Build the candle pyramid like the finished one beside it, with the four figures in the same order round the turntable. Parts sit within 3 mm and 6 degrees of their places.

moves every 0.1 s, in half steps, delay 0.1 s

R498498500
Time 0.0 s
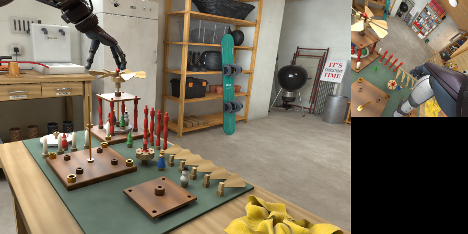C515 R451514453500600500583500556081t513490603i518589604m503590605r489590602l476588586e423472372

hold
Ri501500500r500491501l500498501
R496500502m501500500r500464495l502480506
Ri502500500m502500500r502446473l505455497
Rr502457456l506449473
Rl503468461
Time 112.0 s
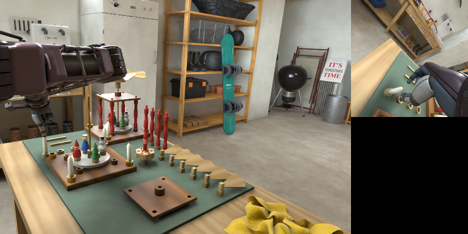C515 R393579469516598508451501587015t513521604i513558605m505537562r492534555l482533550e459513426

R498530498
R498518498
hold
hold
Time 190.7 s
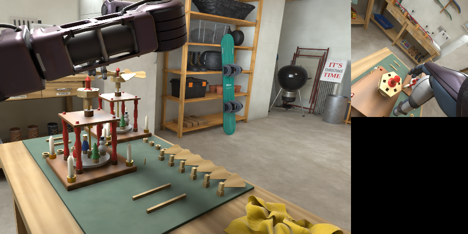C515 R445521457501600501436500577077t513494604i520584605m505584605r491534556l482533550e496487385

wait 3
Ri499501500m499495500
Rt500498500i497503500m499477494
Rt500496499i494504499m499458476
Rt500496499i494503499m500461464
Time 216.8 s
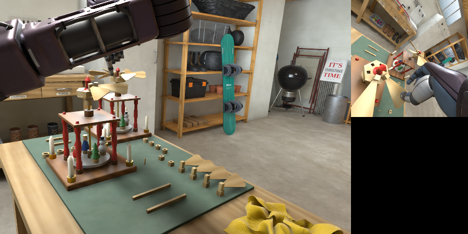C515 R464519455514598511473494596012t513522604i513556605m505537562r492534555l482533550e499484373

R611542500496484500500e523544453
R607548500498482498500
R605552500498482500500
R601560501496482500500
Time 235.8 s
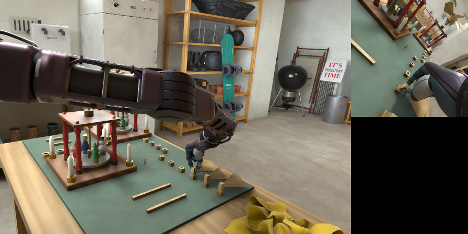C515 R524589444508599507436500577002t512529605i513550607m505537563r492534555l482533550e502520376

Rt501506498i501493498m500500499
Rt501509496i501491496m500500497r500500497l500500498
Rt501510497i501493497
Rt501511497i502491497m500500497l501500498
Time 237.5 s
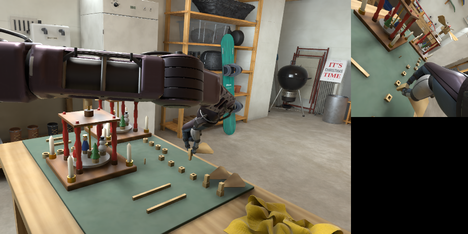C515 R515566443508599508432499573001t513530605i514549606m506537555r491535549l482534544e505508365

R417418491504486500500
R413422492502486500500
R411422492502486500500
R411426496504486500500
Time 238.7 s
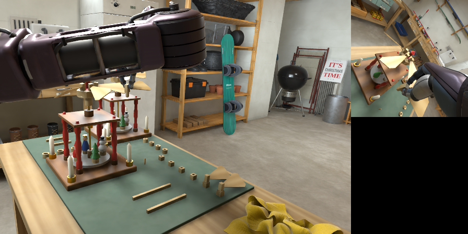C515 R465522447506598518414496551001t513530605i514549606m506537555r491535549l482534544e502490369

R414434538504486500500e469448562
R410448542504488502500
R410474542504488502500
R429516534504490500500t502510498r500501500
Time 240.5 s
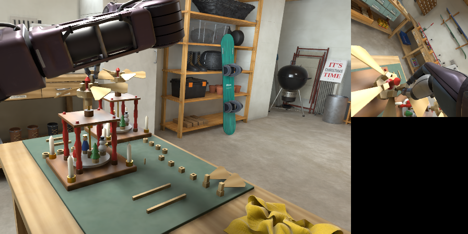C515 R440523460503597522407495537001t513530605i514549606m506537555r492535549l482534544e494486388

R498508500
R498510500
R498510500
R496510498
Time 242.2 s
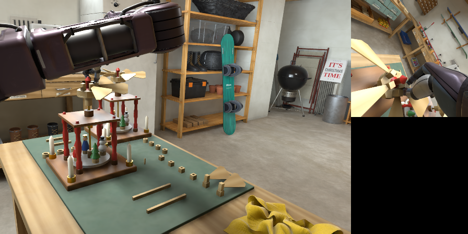C515 R440527460503597522407495537001t513530605i514549606m506537555r492535549l482534544e495488388

hold
R498498498
hold
hold
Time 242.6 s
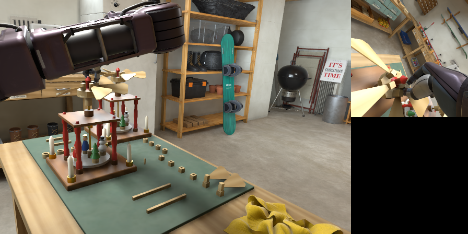C515 R440527460503597522407495537001t513530605i514549606m506537555r492535549l482534544e495488388

hold
hold
R496500500
R498500498500508500500
R500500496500522500500
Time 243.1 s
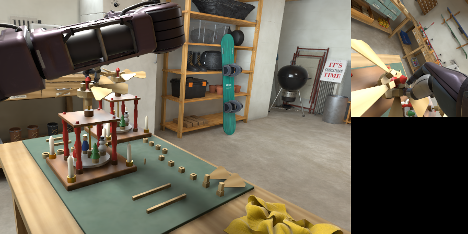C515 R440527460504597522408495538001t513530605i514549606m506537555r492535549l482534544e495488388

R504500496500532500500
R503500494500536498500
R503500494500538498500
R501500494500538500500
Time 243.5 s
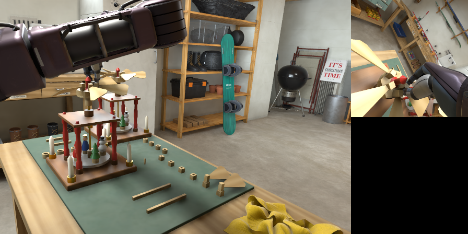C515 R441527460509597521418495556001t513530605i514550606m506537555r492535549l482534544e495484384

R502500496500538500500e494470487
R501500494500538500500
R501500494500538500500t503510497i501490497
R501500494500538500500
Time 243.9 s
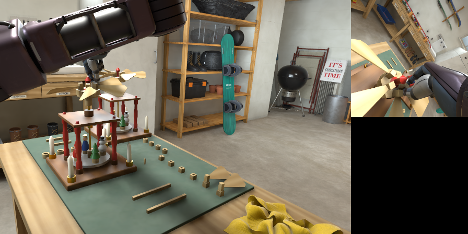C515 R442527459514597518436495576001t513530605i514550606m506537555r492535549l482534544e493478383

R501500494500538500500
R499500494500538500500
R499500492500538500500
R499500492500538500500e485478508
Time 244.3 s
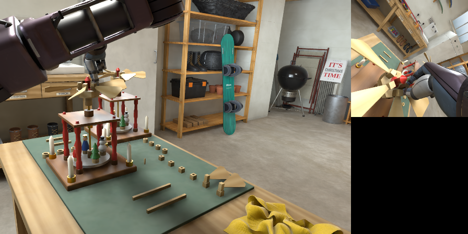C515 R443527457518597513461495592001t513530605i513550606m506537555r492535549l482534544e491475383

R499500492500538500500e481476510
R499500494500538500500
R497500494500530500500
R498500496500516500500
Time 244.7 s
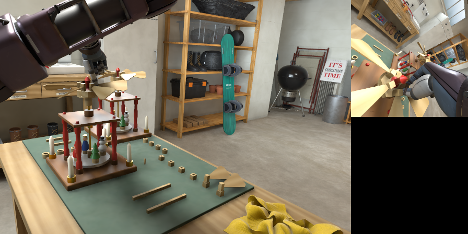C515 R443527456521597509483495598001t513530605i513550606m506537555r492535549l482534544e488471385

hold
hold
Rt501507498i501492498
Rt500502499i500497499
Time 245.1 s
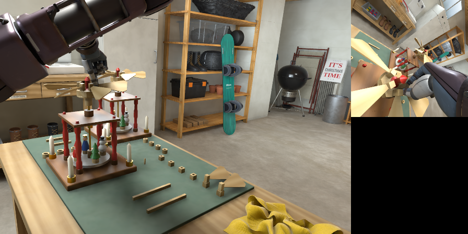C515 R443527455521597508487495599001t513530605i513550606m506537555r492535549l482534544e488471386

Rt500499500i500501500
Rt500497500i500503500
Rt501495500i500505500
Rt500494499i499506499m500500502r500499502l500500502
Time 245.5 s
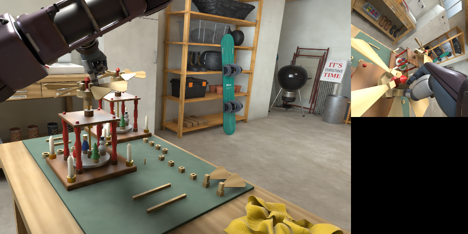C515 R443527455521597508487495599007t513526605i513554606m506537555r492535549l482534544e488471386

Rt500497499i500503499r500498503l500500503
Ri499500499m500500506r500499505l500499502
Rt499501500i500498500l500500501
Rm500500504r500501503l500500501
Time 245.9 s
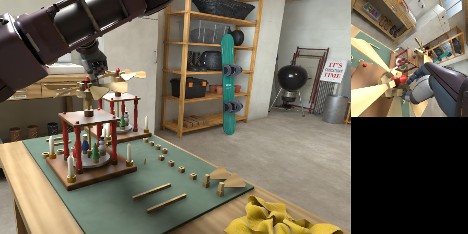C515 R443527455521597508487495599010t513524604i512555605m506537560r492534553l482533547e488471386

Rr500500502
Rm500500501l500500501
Rl500500501
Rl500500501
Rl501499502
hold
R498486500t500498500i500502500
R498462500
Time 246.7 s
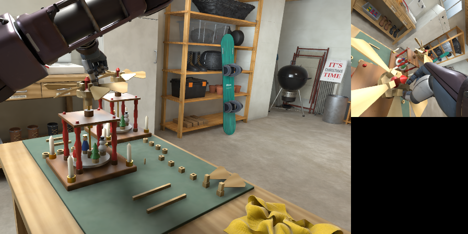C515 R443527455521597508487495599009t512524605i513554606m506537562r492534555l482533550e488470386

R521454494500498500500i500502500
R560472483498492500500
R596498475498488502500e554542422
R611516471498486502500
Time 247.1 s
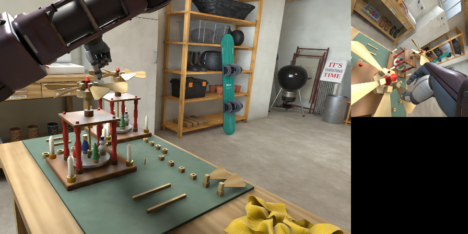C515 R454521453520598508482495598011t512523605i513556606m506537562r492534555l482533550e494473375

R611526471498486502500
R610530474496484500500
R612530473496484502500
R612530473498484502500
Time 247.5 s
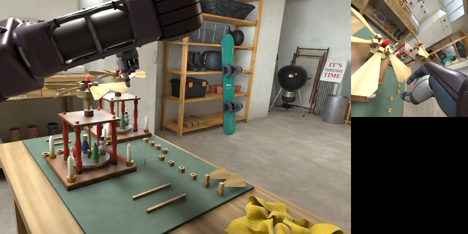C515 R474526448517598508473496596012t512522605i513556606m506537562r492534555l482533550e502487360

R611532471498482500500
R610536472496482500500
R606540474496482500500e505532471
R604546476496482500500e502522484
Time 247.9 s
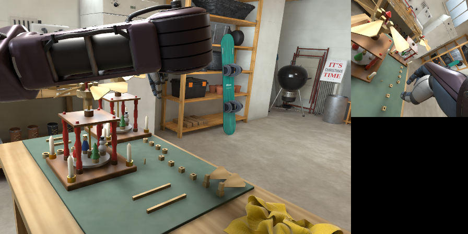C515 R497533442514599508462497592012t512522605i513556606m506537562r492534555l482533550e504496351

R600554477498482500500e502518496
R596564477498482500500
R586576478496482500500
R576586481496484500500
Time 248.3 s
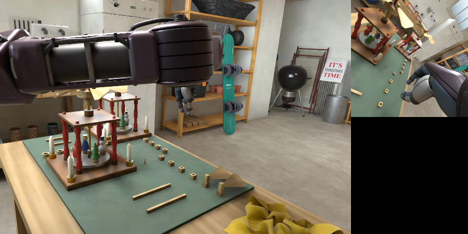C515 R517545437511599508451498587012t512522605i513556606m506537562r492534555l482533550e505500352

R565596485496484500500
R553604488498484500500
R537604492498486500500
R523598493498488498500
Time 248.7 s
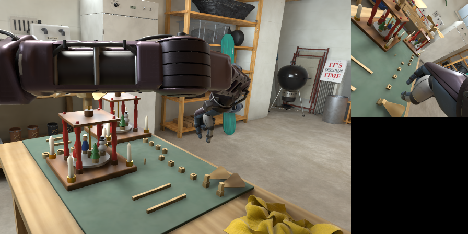C515 R530565434509599507442499581012t512522605i513556606m506537562r492534555l482533550e505507362

R511582495498490498500
R504562498e495542527
R500538500500496500500e494534517
R500518498
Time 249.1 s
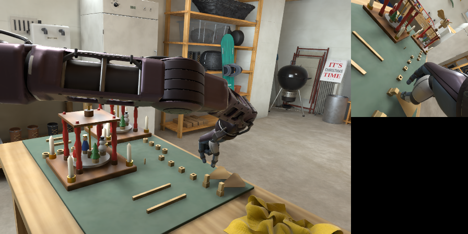C515 R533581433508599506437500578012t512522605i513556606m506537562r492534555l482533550e504516368

hold
hold
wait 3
R498496500
hold
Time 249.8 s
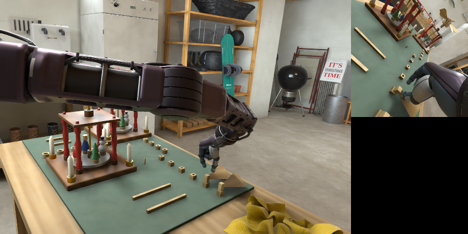C515 R533582433508599507436500577012t512522605i513556606m506537562r492534555l482533550e504516368

hold
hold
R498516500
R496532500
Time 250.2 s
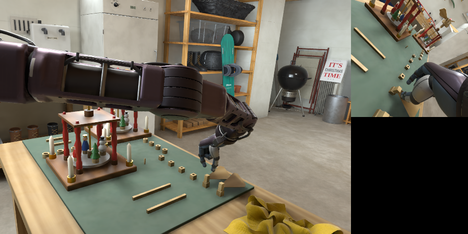C515 R533584433508599507436500577012t512522605i513556606m506537562r492534555l482533550e504517369

R496538500
R498530500
R498518498
hold
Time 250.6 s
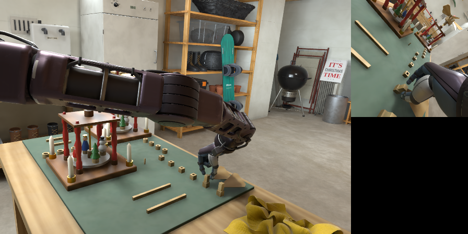C515 R533590433508599507436500577012t512522605i513556606m506537562r492534555l482533550e503521371

hold
hold
R498498500t500506500i500494500
Re498506498
Rt500506500i500493500
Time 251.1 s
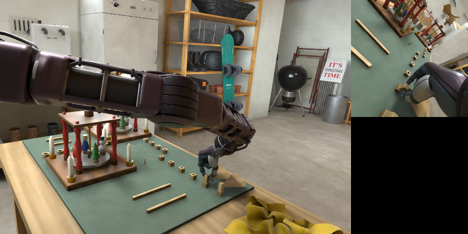C515 R533589433508599507436500577006t512526605i513552606m506537562r492534555l482533550e503521371

R498498500t500506500i501493500
Rt500502500i500495500
Rt501505498i501494498
Rt501508497i502492497m500500497r500500497l500500498
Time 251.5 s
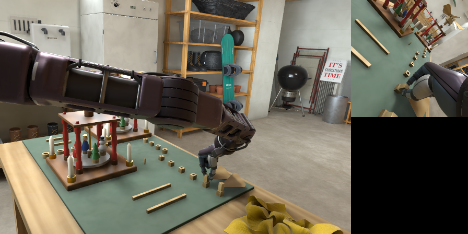C515 R533589433508599507436500577003t512528605i513549607m506537562r492534555l482533550e503521371

hold
Rt500511497i501490497
Ri501490497m500500497r500500498l501500498
Rr500500498
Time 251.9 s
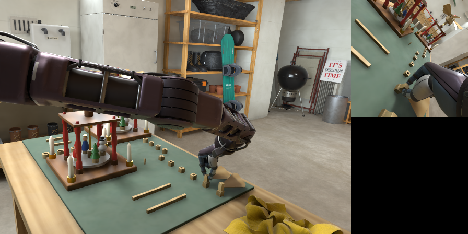C515 R533589433508599507436500577001t512529605i513549606m506537558r492534552l482533547e502522371

hold
Rm500500498r500501498l500501498
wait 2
R496474498
R494446501t501509498m500500499r500501499l500501499
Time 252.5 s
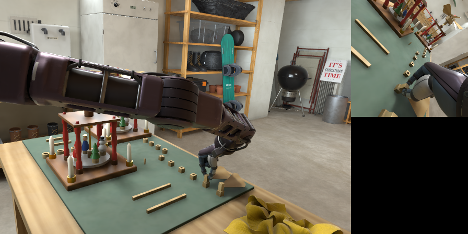C515 R533586433508599507436500577001t512529605i513549606m506537555r492535550l482534545e503521370

R486416502502496498500
R474400505502492498500
R459392509502488498500
R445394514502488498500
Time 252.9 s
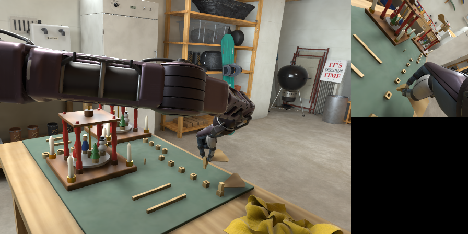C515 R527567435509599508432500573002t512529605i513549606m506537555r492535549l482535544e505512363

R432402518504488500500
R424408519504488500500
R418414521504486500500
R412418524504486500500
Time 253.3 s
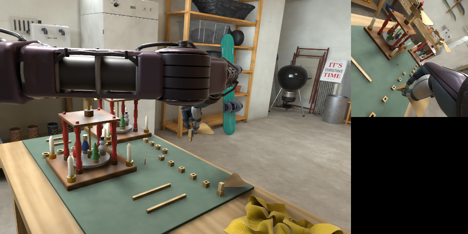C515 R512549439510599512426499567002t512529605i513549606m506537555r492535549l482535544e505506358

R408424524502486500500e497470506
R406426525504486500500
R406430525504484500500
R404432525504484500500
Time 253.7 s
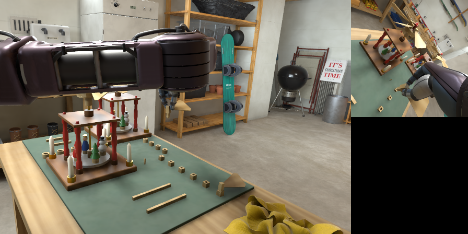C515 R494534444509598515419499559002t512529605i513549606m506537555r492535549l482535544e505501361

R402436527504484500500
R400438527504486500500
R398440528504486500500
R396442528504486500500t502510497e485462546
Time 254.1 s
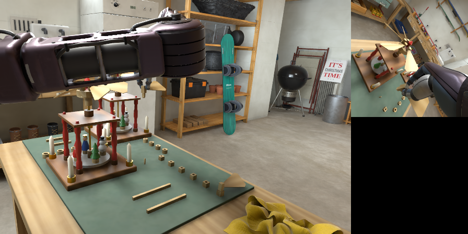C515 R474522450509598519414498550002t512529605i513549606m506537555r492535549l482535544e503495368

R394446528504486500500
R392452528504486500500
R390462528504488500500
R390478528504488500500e470472556
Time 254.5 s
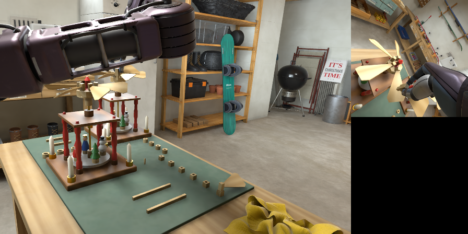C515 R452513456508597522410498543001t513529605i513549606m506537555r492535549l482535544e498488380

R404506525504490500500e473482547
R424530519504490502500e482498536
R455544511
R478544504502496500500
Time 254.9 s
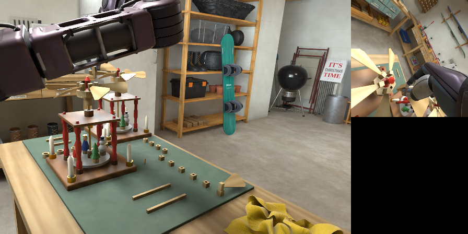C515 R440518460506597524407497537001t513529605i513549606m506537555r492535549l482535544e494486388

R492528499500498500500
R496510498
hold
hold
